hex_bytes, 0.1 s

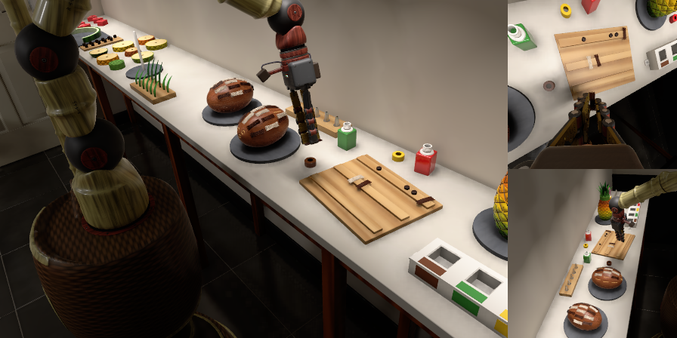R 84 507 882, 14 95 -27, 24 -30 -92, 11. Base. Camera 1510, -6 55 83, 99 11 0

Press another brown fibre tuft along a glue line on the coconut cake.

7C970C7597A58217A7EEA800800800
